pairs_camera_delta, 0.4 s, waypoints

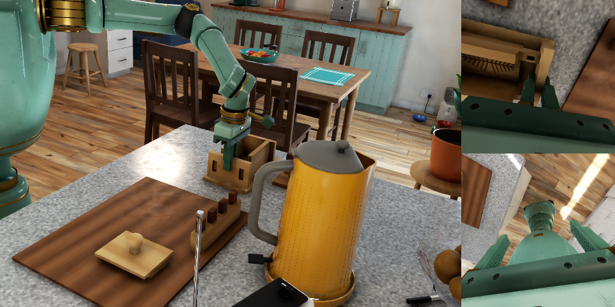R -619 -281 770, -8 90 43, -97 2 -23, 110. L -3 27 1139, -8 90 42, -46 34 -82, 12. Base. Camera 568, 8 -90 -42

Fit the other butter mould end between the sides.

R: position x=+1 y=-1 z=+0 rotation rx=-0.2 ry=+0.0 rz=+0.0 | L: position x=+8 y=-4 z=+16 rotation rx=+0.2 ry=-0.5 rz=-0.3 grip=-2 | base forward=+0 left=+0 turn_left=-0.1
